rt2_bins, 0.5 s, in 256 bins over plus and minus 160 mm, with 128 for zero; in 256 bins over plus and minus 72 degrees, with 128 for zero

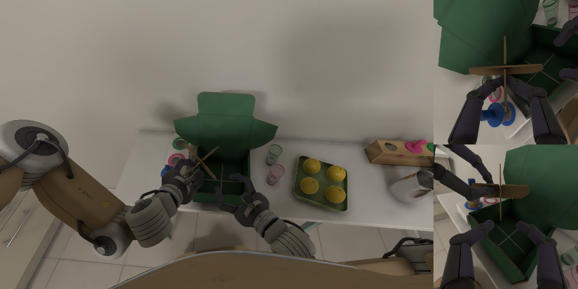R 315 -70 993, 83 43 -35, 51 -84 17, 40, tips 0 -29 146, 0 27 147. L 370 18 1017, 75 -35 -56, -65 -55 -52, 0, tips 0 7 146, 0 -7 146. Base. Head -8 54. Camera 86 -10 1516, 58 -8 -81, -14 -99 0

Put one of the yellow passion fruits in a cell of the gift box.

0 116 81 128 126 136 127 140 128 128 128 128 128 128 129 119 128 127 135 116 255 128 128 128 128 128 128 128 128 128 128 128
